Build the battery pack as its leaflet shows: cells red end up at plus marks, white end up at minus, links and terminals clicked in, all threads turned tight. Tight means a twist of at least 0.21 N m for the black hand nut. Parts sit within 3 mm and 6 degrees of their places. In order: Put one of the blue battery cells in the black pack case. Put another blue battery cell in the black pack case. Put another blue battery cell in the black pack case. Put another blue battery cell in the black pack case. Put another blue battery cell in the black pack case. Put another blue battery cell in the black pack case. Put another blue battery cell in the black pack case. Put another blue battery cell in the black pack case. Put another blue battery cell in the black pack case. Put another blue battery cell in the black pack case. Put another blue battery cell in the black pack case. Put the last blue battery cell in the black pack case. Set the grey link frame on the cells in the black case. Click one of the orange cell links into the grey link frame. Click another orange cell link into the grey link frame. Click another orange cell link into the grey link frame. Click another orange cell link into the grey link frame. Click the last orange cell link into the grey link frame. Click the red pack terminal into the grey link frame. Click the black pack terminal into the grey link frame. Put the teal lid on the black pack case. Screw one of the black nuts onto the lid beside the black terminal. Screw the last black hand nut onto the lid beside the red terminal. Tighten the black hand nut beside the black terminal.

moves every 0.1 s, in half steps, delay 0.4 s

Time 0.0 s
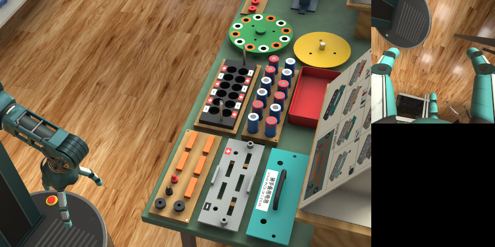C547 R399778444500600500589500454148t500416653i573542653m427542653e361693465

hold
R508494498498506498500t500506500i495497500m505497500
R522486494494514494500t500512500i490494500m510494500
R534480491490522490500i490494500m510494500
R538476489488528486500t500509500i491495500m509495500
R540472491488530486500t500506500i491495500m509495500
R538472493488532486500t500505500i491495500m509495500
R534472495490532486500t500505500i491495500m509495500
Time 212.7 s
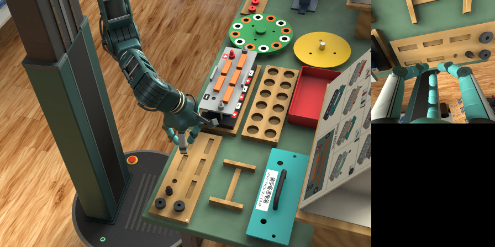C547 R477754465498600499414498450022t500480652i517510653m483510653e441703520

R481514455500478500500
R491512475500484500500
R495506488
R499502498
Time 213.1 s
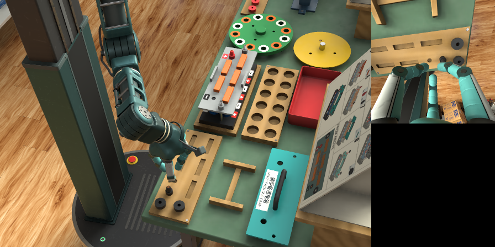C547 R469758446500600500418500443022t500480652i517510653m483510653e443700503

hold
hold
R500514500
R500528500
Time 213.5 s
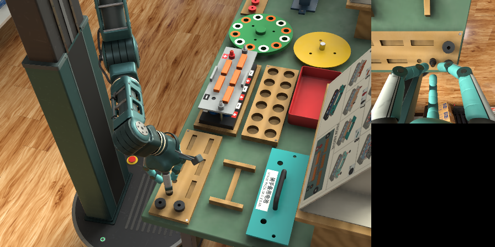C547 R467760441500600500423500436022t500480652i517510653m483510653e443697495

R500534500500498500500
R500532500
R499520502
hold
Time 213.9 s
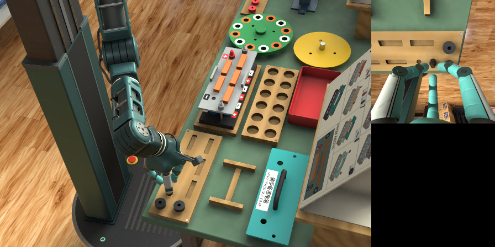C547 R467762441500600500423500436022t500480652i517510653m483510653e443697495

hold
R500500500t500502501i497498500m503498500
Rt500504501i495497500m505497500
Rt500504500
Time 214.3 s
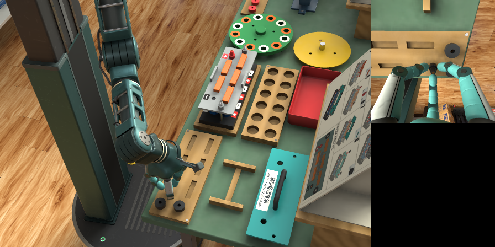C547 R467767441500600500424500435022t500480652i517510653m483510653e443697494

Rt500506500i495497500m505497500
Rt500506500i495497500m505497500
Rt500505500i495497500m505497500
Rt500503498i496497497m504498497
Rt500509495i488493492m512493492
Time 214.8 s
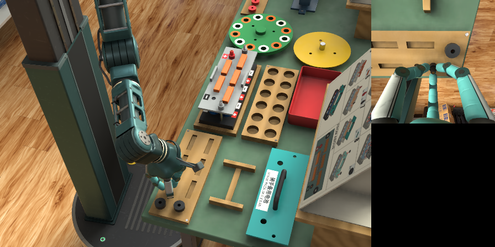C547 R467768441500600500424500435015t500484653i513508653m487507653e443697494

Rt500514491i481489486m519489486
Rt500516491i479488486m521488486
R500498500
R501482502
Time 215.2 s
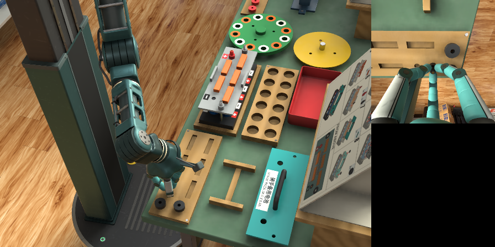C547 R467767441500600499424500435009t500487653i511506654m489506654e443697494

R503468505
R509466519
R516470538
R529476560
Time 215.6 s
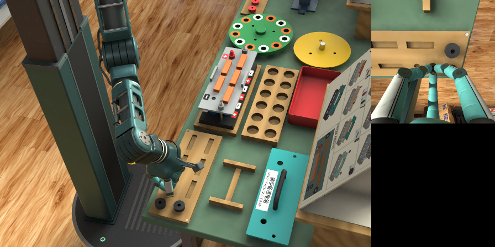C547 R467767441500600500424500435006t500488652i510506652m490506652e443697495

R538478579
R542476588
R541476590
R543478591502500501500
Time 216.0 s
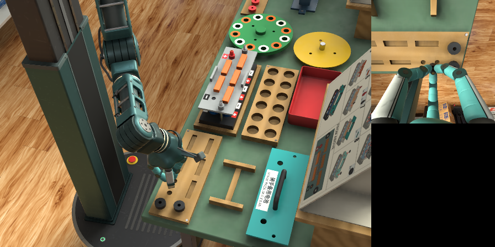C547 R469761445500600499424500435006t500488652i510506652m490506652e443699499

R544478589
R542476588
R542476588
R543476591
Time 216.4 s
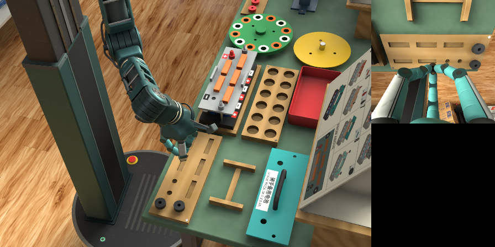C547 R477755464500600499424499435006t500488652i510506652m490506652e442702515

R543478591
R542480588
R540482586
R536488572
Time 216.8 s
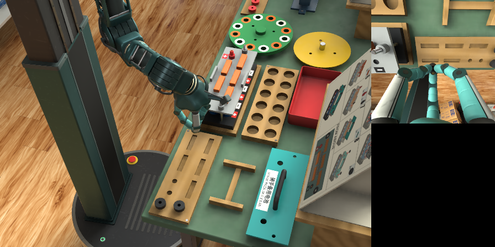C547 R487750483499600499424499435006t500488652i510506652m490506652e438703526

R528496556
R518510532
R507518512
R501514502
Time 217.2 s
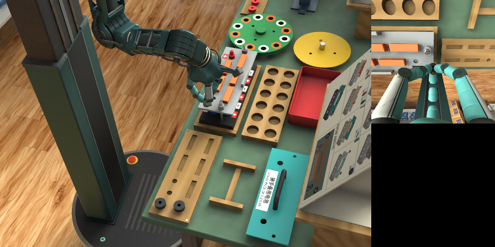C547 R496746503499600499424499435006t500488652i510506652m490506652e432703531

hold
hold
R500500500
hold
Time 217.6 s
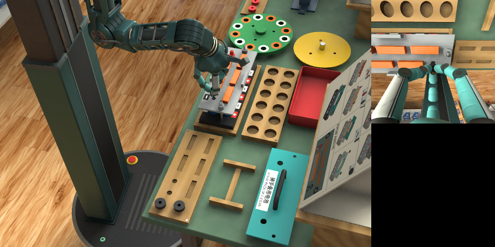C547 R500747511499600500424499435006t500488652i510506652m490506652e430703531

R502502499498500501500
R502502499495500503500
R502502499
R501504498
R500506500
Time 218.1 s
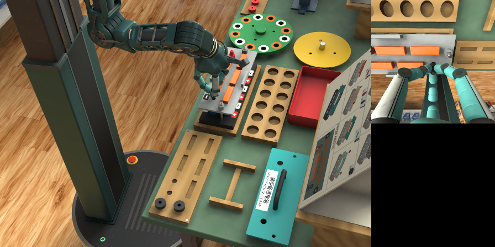C547 R500748511499600500424499435006t500488652i510506652m490506652e430703531

R500506500
R500506500t500514492i479490486
R500506500i479490486
Ri479490486m521489486
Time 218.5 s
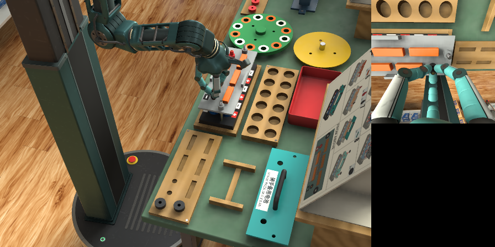C547 R500749510498600498424497435006t500488652i510506652m490506652e430703530

Ri479490487
Ri479490487
Ri479490487
R500500500i479490486
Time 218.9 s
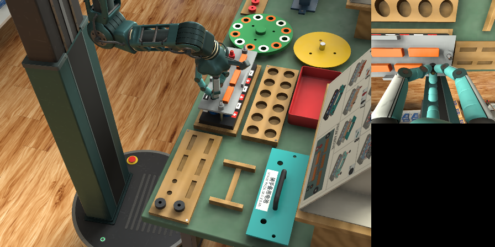C547 R500750511498600498424497435006t500488652i510506652m490506652e430703530

R500506500i479490486
R500514500i479490486
R500520500i479490486m521489486
R500526500t500514493i479490487m521489486
hold
R499522502
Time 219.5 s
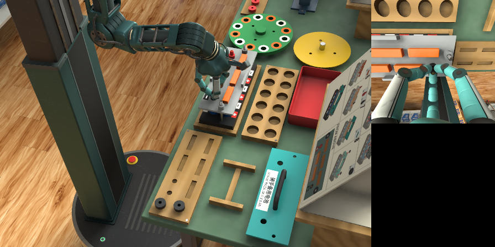C547 R500750511498600498424497435006t500488652i510506652m490506652e430703530

R499512502
R499502502t500511494i485491491m516491491
R500500500t500504498i495497497m505497497
Rt500499500i501500500m499500500
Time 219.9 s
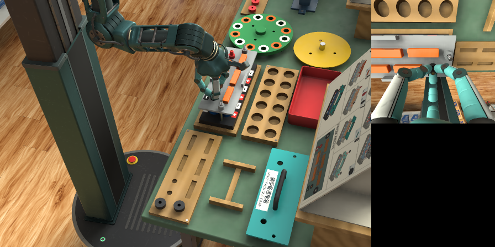C547 R500751510499600497424498435006t500488652i510506652m490506652e430703530

Rt500499500i501501500m499501500
Rt500498500i502501500m498501500
R500500500t500498500m498501500
Rt500495500i505503500m495503500
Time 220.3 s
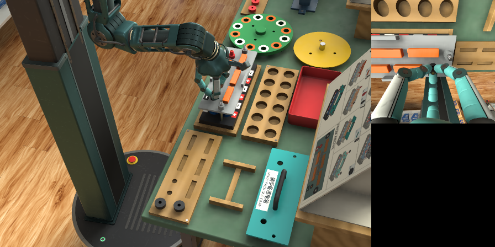C547 R500750510498600498424497435007t500488652i510506652m490506652e430703530

Rt500494500
Rt500496500
hold
R500498500
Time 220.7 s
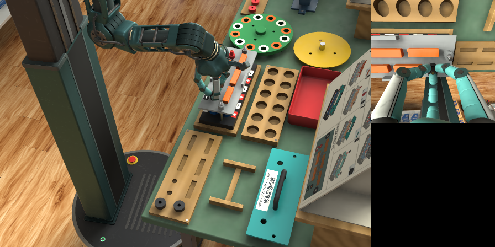C547 R500750511498600498424497435012t500486652i512507652m488507652e430703531

R500482500
R501466496t500497500i503502500m497502500
R509464484499500498500t500492500i507504500m493504500
R518470466499500496500
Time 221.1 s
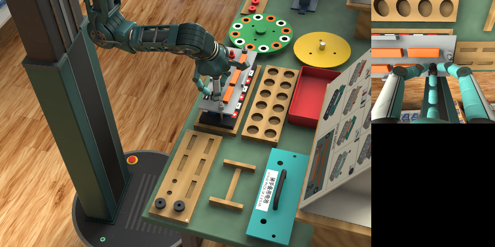C547 R500750511498600498424497435022t500480652i517510652m484509652e430703531

R529484442498500493500
R539498421496500491500
R544508410497500489500
R544510409497500489500
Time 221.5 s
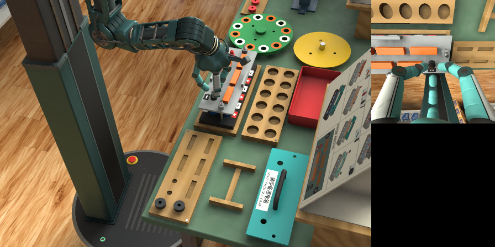C547 R501745509499600497424498435027t500478652i519511652m481511652e432703530

R544510409497500489500
R544512409495500488500
R544512409496500486500
R542512408496500486500
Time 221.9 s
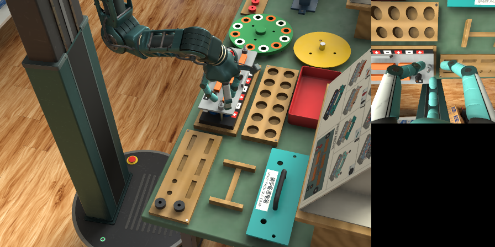C547 R509743494506600496424502435038t500472652i523514653m477513652e441703524

R545512407495500488500
R544512409495500488500
R544510409497500489500
R544510410497500489500
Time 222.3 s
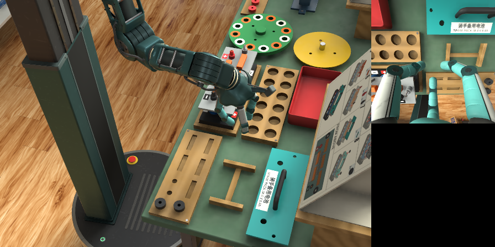C547 R518746474515599494424507435038t500472652i524514653m477514652e451701513

R540510418495500488500
R533510428497502489500
R524510451498502493500
R514508471497500495500
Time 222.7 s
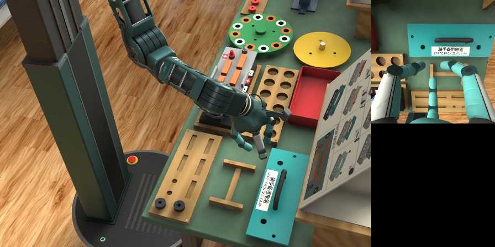C547 R528749453523597491425512435038t500472652i524514653m477514652e461696498

R505506489
R501502498
hold
hold
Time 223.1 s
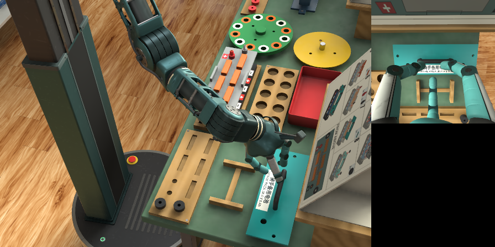C547 R536751438530595490426516435038t500472652i524514653m477514652e468687485

R504512499
R509522498
R511530497
R511534497
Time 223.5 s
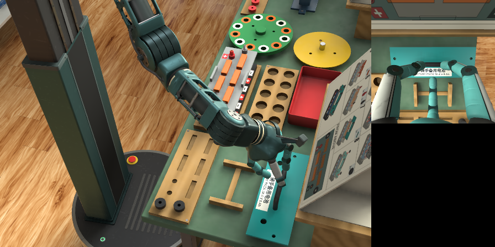C547 R537751436531594489426517435038t500472652i524514653m477514652e468686484

R511532497499500502500
R509524498
R502514499
R500504500
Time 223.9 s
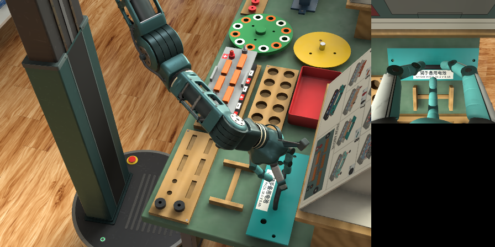C547 R538756436531594489426517435038t500472652i524514653m477514652e471683482

hold
Rt500502500i497498500m502499500
Rt500508500i493496500m507496500
Rt500511500i490494500m510494500
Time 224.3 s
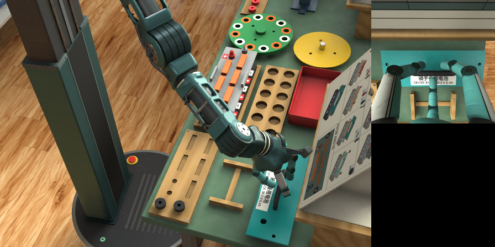C547 R540761435530595489426516435038t500472652i524514653m477514652e475677477

Rt500506500i498499499m505497500
Rt500504498i493496497m506496497
Rt500508496i487493493m512493493
R500498500i488493495m511494494
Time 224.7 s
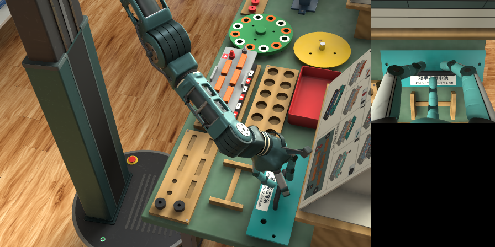C547 R540761435530595489426516435034t500475652i521512653m478513652e475677477

R499484502t500505498i492495496m509495495
R498470508t500504498i492496496m511493494
R492468529t500505498i491495495m514492493
R486470550t500506497i490494494m515491492
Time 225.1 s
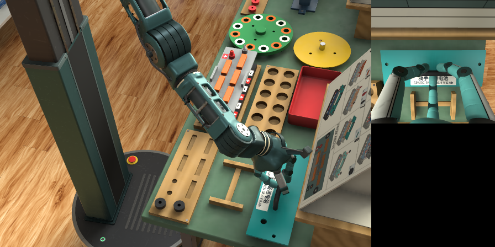C547 R540761435530595489426516435018t500483651i514508651m484509652e475678477

R481470567t500507496i489493493m517490490
R481466576t500508496i488493492m519489489
R478466579i488493492m520489488
R478466577
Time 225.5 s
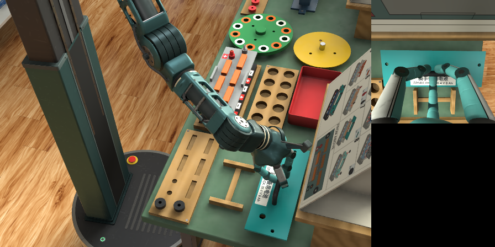C547 R539756438530595489426516435013t500486650i510506650m484509652e471684483

R480468578
R480468578
R478468577
R478468579
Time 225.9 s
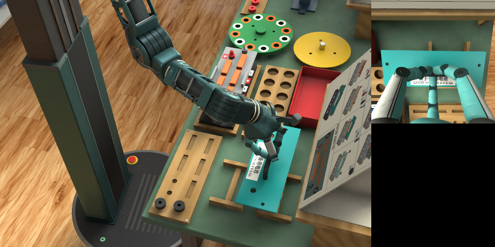C547 R535750454530595489426516435008t500491648i507504648m484510652e461696499

R478468579
R480470580
R478472579502500501500
R478476579
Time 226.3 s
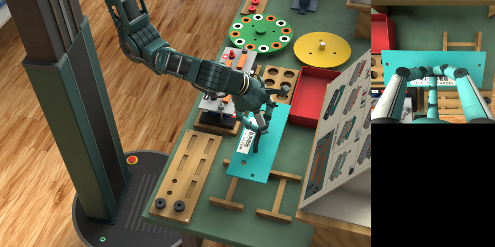C547 R530743471530595488426516435008t500491648i507504648m484510652e453701512

R477480581
R479484583
R477490583
R477496583
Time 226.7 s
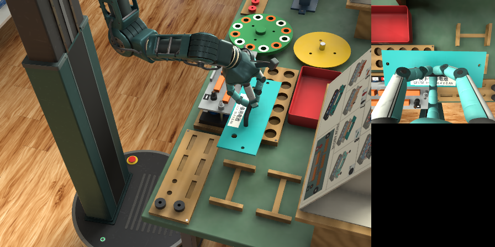C547 R525736488530595488426516435008t500491648i507504648m484510652e444703522

R476498585
R477498583
R478500579
R481500569
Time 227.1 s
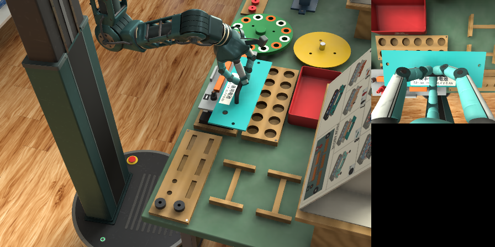C547 R520733506530595489426516435008t500491648i507504648m484510652e434703528

R487502548
R492506527
R497506512
hold
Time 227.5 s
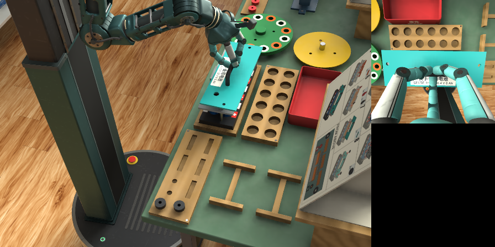C547 R515733524530595489426515435008t500491648i507504648m484510652e423702528

hold
hold
R500500500501498498500
R500504500501496498500
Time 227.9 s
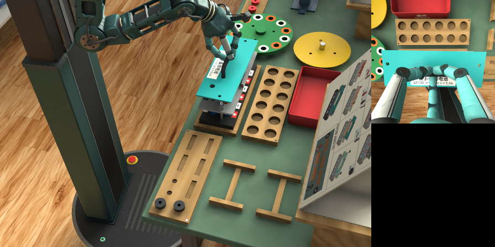C547 R514734531530595489426516435008t500491648i507504648m484510652e420701526

R500506500
R500504500
R500504500
R500504500
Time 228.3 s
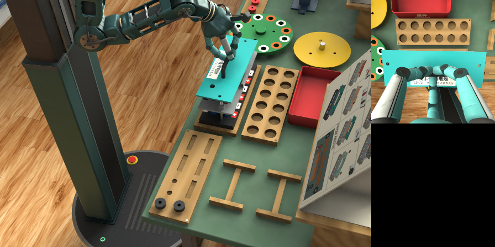C547 R514734531531595489426516434008t500491648i507504648m484510652e420701526

R500504500
R500506500
R500510500
R500510500
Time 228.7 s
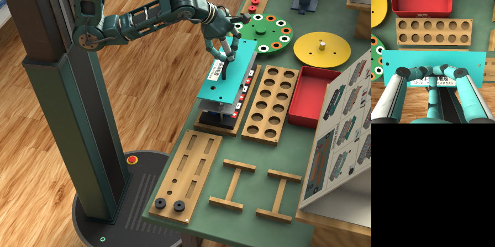C547 R514736531531595490427517434008t500491648i507504648m484510652e419701526

R498510499
R498512499
R500512500
R500510500
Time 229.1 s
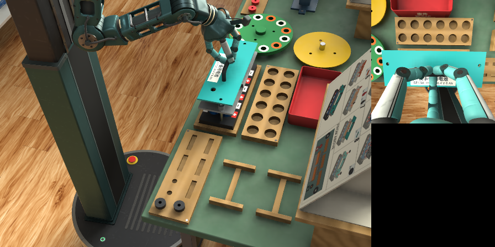C547 R514737531531595490427517434008t500491648i507504648m484510652e419701527

R500506500
R500504500
hold
Ri490494494
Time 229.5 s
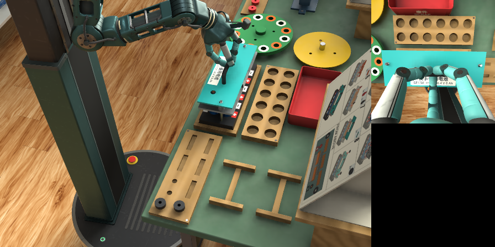C547 R514740531531595490427517434008t500491648i507504648m484510652e418701527

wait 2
R498502501t500503499i492495495m518489490
Rt500497501i499500499m511494494
R496502501t500488504i510506504m499500499
Rt500485504i514508504m496503500
Rt500485504i515509505m495503500
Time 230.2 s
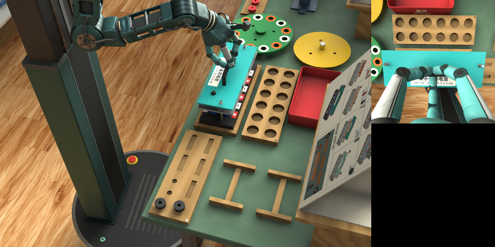C547 R514741531531594490427517434008t500491648i507504648m484510652e418701527

R498502501t500492502i513507503
Rt500498501i505503502m498501501
Rt500498500i503502500m497502500
R502498499i500500499
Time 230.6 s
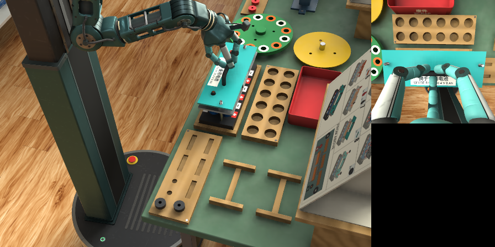C547 R513741531531594490427517434019t500481651i513508650m482510652e417701526

Ri500500499m498501500
R502490499
R501480498
R499472498
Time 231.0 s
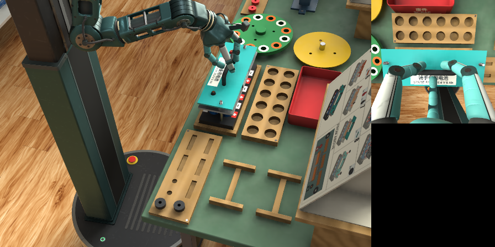C547 R513742532531595490427517434036t500474653i524514653m478513652e417701526

R496470491
R490478470501500502500
R482490447501500504500
R472502424502500507500
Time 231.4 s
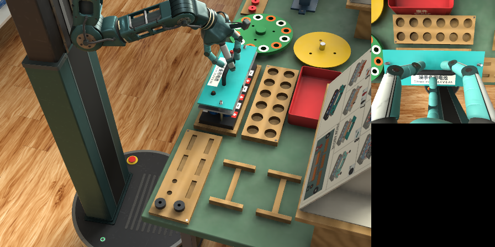C547 R513739531531595490427517434038t500472652i524514652m476514652e418701527

R465512409502500509500
R465520403502500509500
R465526403502500509500
R465528401501502511500
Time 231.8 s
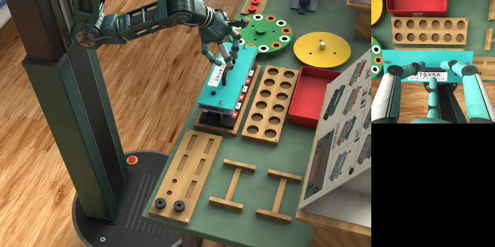C547 R511735525530595490427516434038t500472652i524514652m476514652e418701530

R465530401503502511500
R463532402503500511500
R462532404501500511500
R458530405501500511500
